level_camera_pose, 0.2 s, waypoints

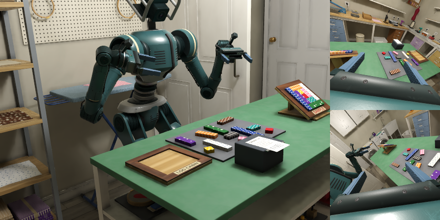R -52 187 1336, 92 28 28, 17 35 -92, 110. L 349 221 1608, 21 28 -94, -97 -5 -23, 110. Base. Camera 481, -1 27 96, 100 5 0
R487547584592528528517535408110 L587555652521528406403495477110 B500500500

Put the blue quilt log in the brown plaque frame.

B517523512
